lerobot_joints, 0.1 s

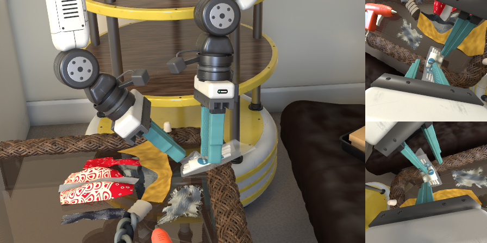R joints 10 96 -2 64 59 41 30, 618 -16 25, 2 67 -74, 100 -4 0, 0. L joints 30 99 45 85 56 -43 1, 649 47 41, 29 -8 -95, -94 -21 -27, 40. Camera 1622 -21 681, -86 2 -50, 4 100 -4
{"right_j1.pos": 9.6, "right_j2.pos": 96.0, "right_j3.pos": -1.7, "right_j4.pos": 64.4, "right_j5.pos": 59.0, "right_j6.pos": 41.2, "right_j7.pos": 29.6, "right_grip.pos": 0, "left_j1.pos": 29.5, "left_j2.pos": 99.4, "left_j3.pos": 44.9, "left_j4.pos": 85.1, "left_j5.pos": 55.9, "left_j6.pos": -43.4, "left_j7.pos": 1.5, "left_grip.pos": 36}

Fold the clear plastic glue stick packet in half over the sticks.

{"right_j1.pos": 8.5, "right_j2.pos": 93.7, "right_j3.pos": -1.6, "right_j4.pos": 67.8, "right_j5.pos": 60.8, "right_j6.pos": 40.1, "right_j7.pos": 28.4, "right_grip.pos": 0, "left_j1.pos": 29.6, "left_j2.pos": 99.7, "left_j3.pos": 44.7, "left_j4.pos": 85.1, "left_j5.pos": 55.1, "left_j6.pos": -43.5, "left_j7.pos": 2.0, "left_grip.pos": 36}
